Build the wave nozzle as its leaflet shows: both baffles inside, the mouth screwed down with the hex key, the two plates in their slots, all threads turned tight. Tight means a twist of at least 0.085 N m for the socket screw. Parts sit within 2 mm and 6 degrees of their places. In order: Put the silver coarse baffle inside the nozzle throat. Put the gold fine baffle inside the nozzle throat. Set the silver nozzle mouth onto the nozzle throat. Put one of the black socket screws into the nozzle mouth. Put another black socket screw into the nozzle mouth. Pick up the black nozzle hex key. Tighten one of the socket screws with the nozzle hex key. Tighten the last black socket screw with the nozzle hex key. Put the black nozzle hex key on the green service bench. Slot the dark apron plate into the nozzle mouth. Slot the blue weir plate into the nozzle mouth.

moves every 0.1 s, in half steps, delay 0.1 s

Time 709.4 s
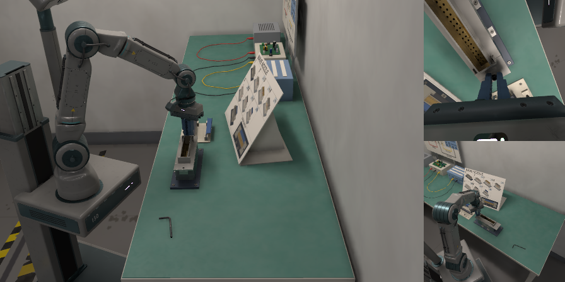C529 R468706631500600500422500562009e395604607

R500502500500572500500
R500502500500534500500
hold
hold
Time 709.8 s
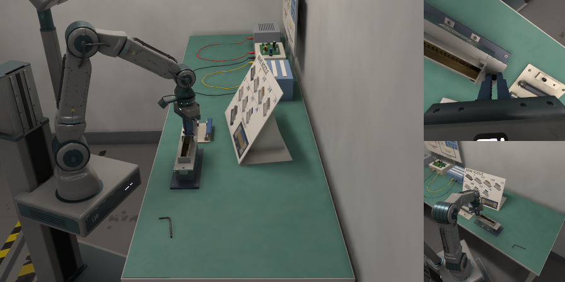C529 R468706631500600499446500584009e395604607

R500502500500500500510
R500502500500500500509
hold
hold
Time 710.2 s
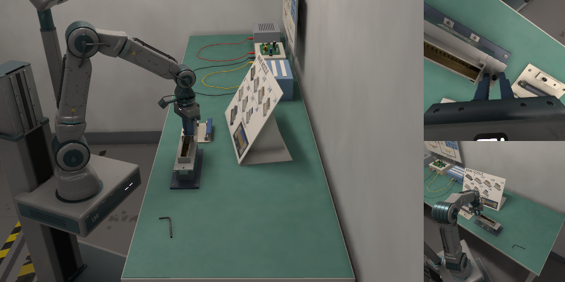C529 R468706631500600499446500584018e395604607

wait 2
R500478500
R499458504500494500500
R495454517502472500500
R494462533500448500504
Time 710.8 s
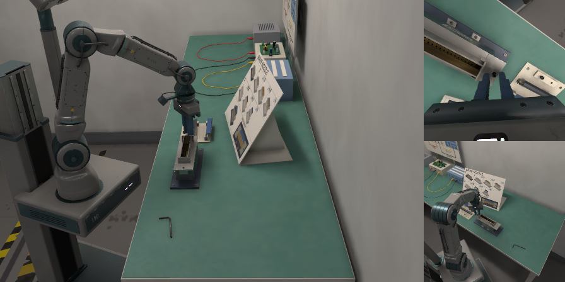C529 R467701632500600500442500582018e392603606

R491480547500430500500
R488498553500420500500
R488514553500418500500
R490522553500418500500
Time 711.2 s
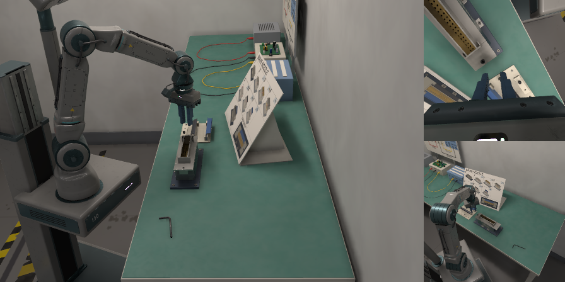C529 R465698642500600500409500540022e393604608

R490528553500420500500
R488532551502420500500
R488532551502420500500
R488532551500422500500
